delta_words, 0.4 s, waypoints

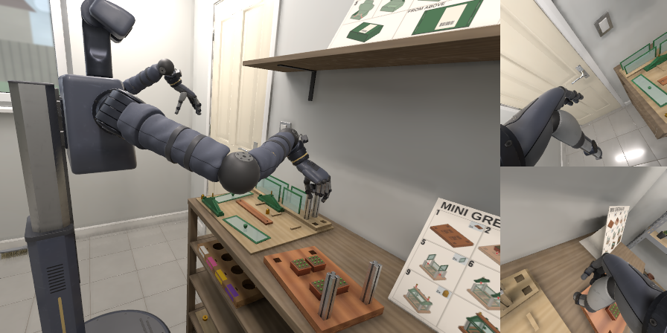R 250 306 795, 12 98 13, 84 -3 -55, 16, tips 15 25 124, 15 69 125, 6 43 74, -10 40 66, -22 39 60. L -297 96 1269, 0 100 0, -79 0 -61, 96, tips 15 12 123, 21 -106 124, 4 -106 125, -13 -107 122, -28 -104 102. Base. Camera 484, 2 26 96, 100 -8 0

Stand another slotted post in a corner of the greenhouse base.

R right 20 down 16 away 150 tipaway 4 cw 25 tipright 3t500500500i500500500m500500500r500500500l500500500 L right 0 tipaway 0 B500500500
